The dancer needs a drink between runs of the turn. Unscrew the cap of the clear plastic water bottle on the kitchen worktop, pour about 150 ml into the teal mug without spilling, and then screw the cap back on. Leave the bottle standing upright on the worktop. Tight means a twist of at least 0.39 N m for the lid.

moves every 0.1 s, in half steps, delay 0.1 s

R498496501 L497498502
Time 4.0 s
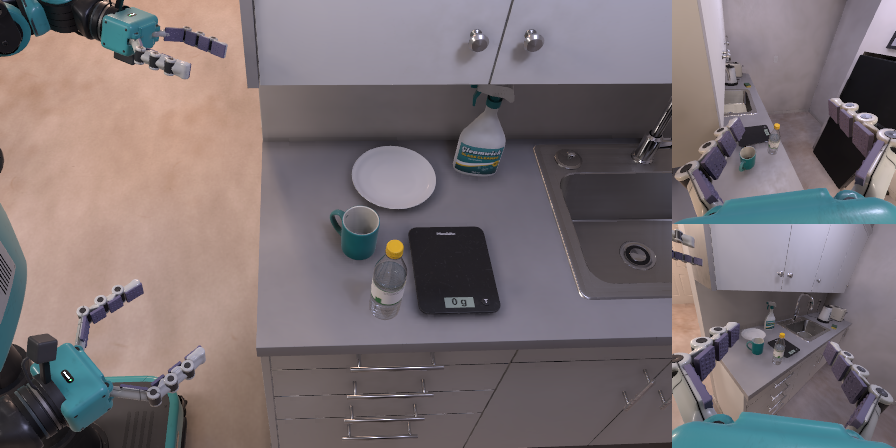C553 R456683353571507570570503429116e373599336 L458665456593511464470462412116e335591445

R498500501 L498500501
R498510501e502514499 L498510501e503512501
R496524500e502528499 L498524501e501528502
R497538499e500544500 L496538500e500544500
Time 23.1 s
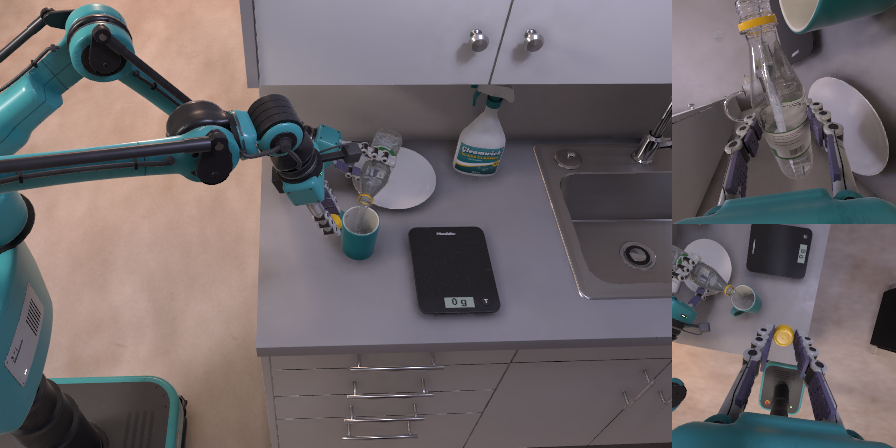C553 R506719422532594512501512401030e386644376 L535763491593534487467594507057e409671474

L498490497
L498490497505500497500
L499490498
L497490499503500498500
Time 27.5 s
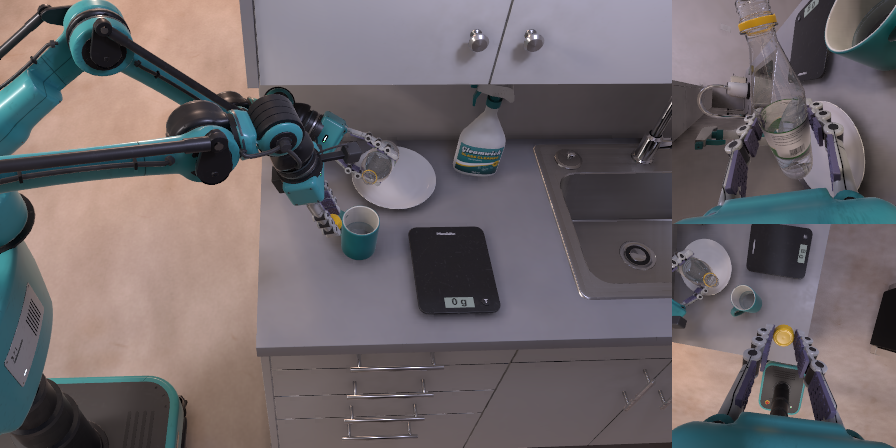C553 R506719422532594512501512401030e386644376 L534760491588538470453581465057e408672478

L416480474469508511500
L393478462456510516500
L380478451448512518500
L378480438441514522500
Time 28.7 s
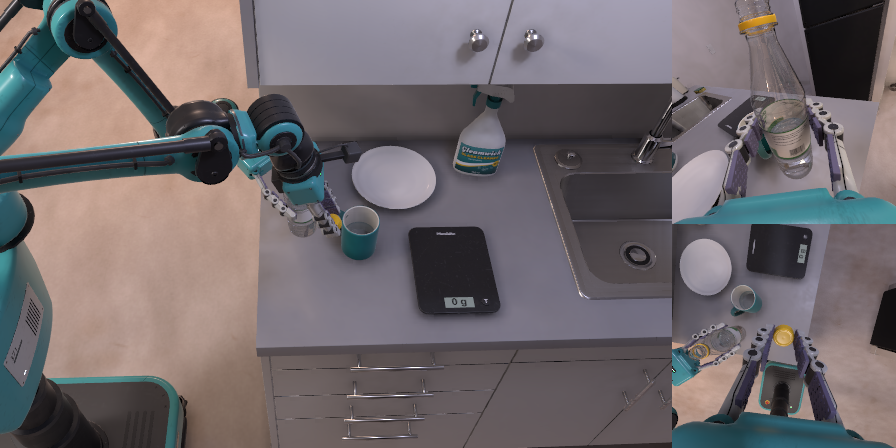C553 R506719422532594512501512401030e386644376 L493756458566520427425509435057e402666480

R498506497497500511500 L533522368491516505500
R499514498493500520500 L547526372497514502500
R499524498487500530500 L552528381500512500500
R496534498487500537500 L549530401
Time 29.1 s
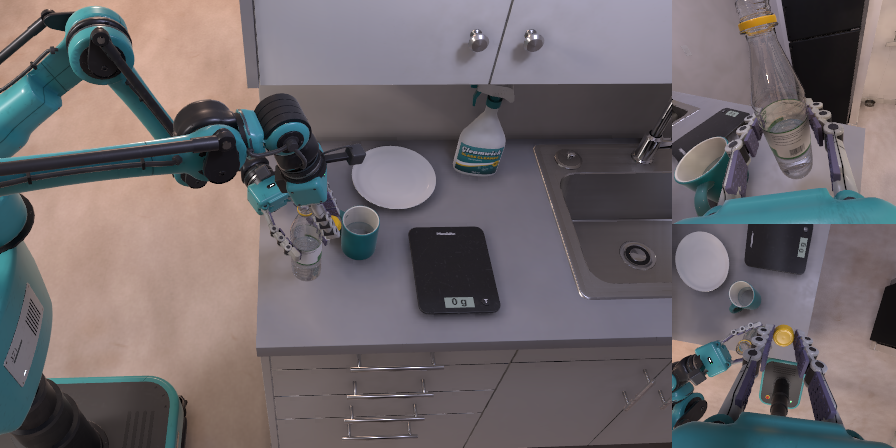C553 R506720422527596510500511401030e390646377 L498761436557517419418500442057e411672471

R494540497485500538500 L542530423502506499500
R491540496490500531500 L527524450
R492536498491500521500 L515518473
R492526498 L503510489
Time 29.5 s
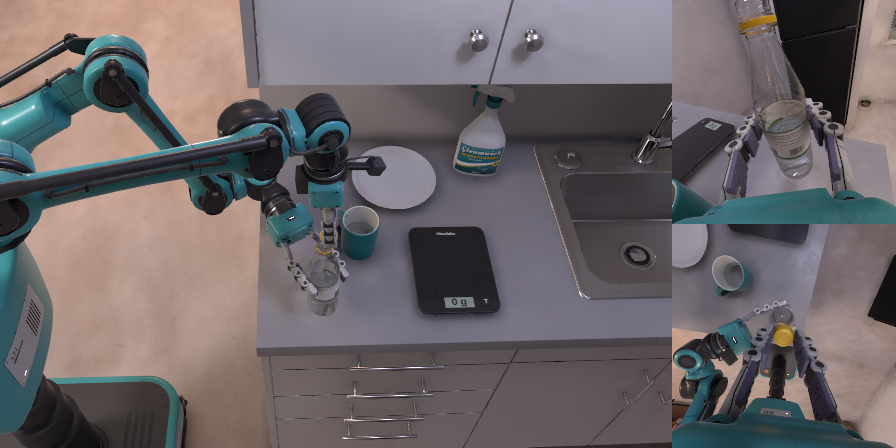C553 R506727422505600502499502400030e402657382 L506767421553517417416500446057e417679463

R495518499 L500504496
R496508498 L498500497
hold
hold
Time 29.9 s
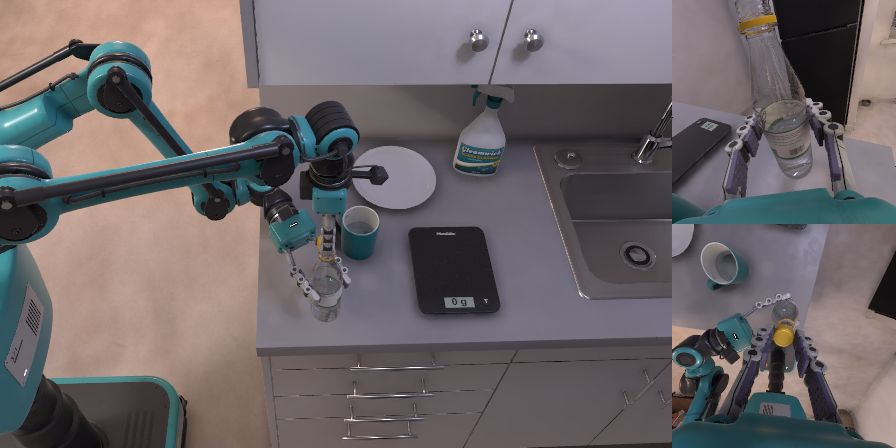C553 R505732422500600500499500400030e405660383 L507768420553517417416501446057e418681462

hold
R498506497
R498516497
R499520498
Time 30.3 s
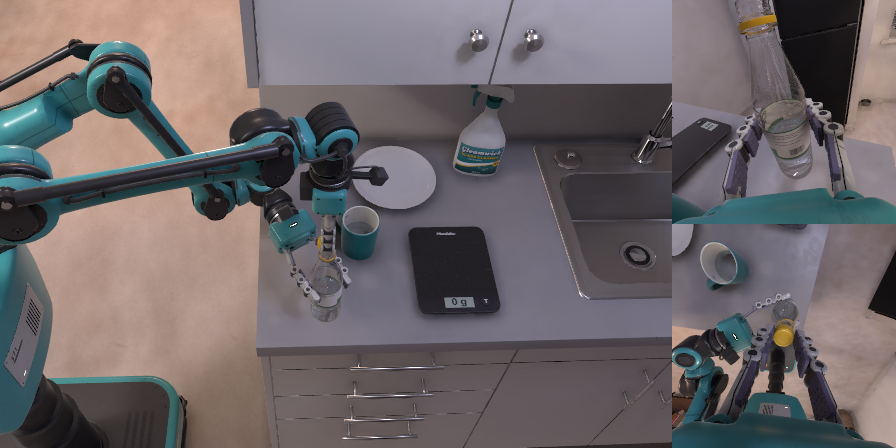C553 R505732422500600500499500400030e405660383 L507768419553517417416501446057e418681462

R497516499
R497512499
R497514499
R499516498501508502500
